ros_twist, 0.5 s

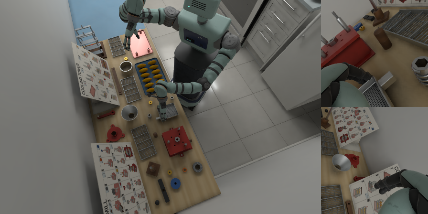R 518 -218 357, 0 0 -100, 100 0 0, 81, tips 13 -10 103, 18 89 104, 3 90 105. L 686 71 24, 14 -11 -98, -59 -81 1, 81, tips 14 15 101, 17 -91 103, 3 -90 105. Base. Camera 985 306 1047, -31 -24 -92, -56 83 -3

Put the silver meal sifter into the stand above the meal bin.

right_twist: {linear: {x: 0.000, y: 0.000, z: 0.000}, angular: {x: 0.00, y: 0.00, z: 0.00}}
right_gripper: {position: 0.081}
right_thumb: {thumb_x: 0.000, thumb_y: 0.000, thumb_z: 0.000}
right_index: {index_x: 0.000, index_y: 0.000, index_z: 0.000}
right_middle: {middle_x: 0.000, middle_y: 0.000, middle_z: 0.000}
left_twist: {linear: {x: -0.050, y: 0.032, z: 0.019}, angular: {x: 0.01, y: 0.00, z: -0.48}}
left_gripper: {position: 0.077}
left_thumb: {thumb_x: -0.003, thumb_y: 0.001, thumb_z: 0.000}
left_index: {index_x: 0.000, index_y: 0.000, index_z: 0.000}
left_middle: {middle_x: 0.000, middle_y: 0.000, middle_z: 0.000}
cmd_vel: {linear: {x: 0.000, y: 0.000}, angular: {z: 0.000}}
